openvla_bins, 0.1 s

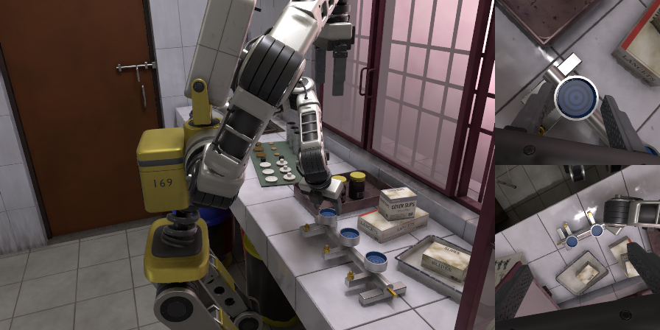R 168 -170 834, 4 92 40, -12 -39 91, 110. L 231 122 1154, 32 64 70, 80 21 -56, 57. Base. Camera 1506, -4 -92 -40

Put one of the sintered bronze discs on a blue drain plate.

128 128 128 128 128 128 255 125 122 135 127 126 128 133 128 128 128
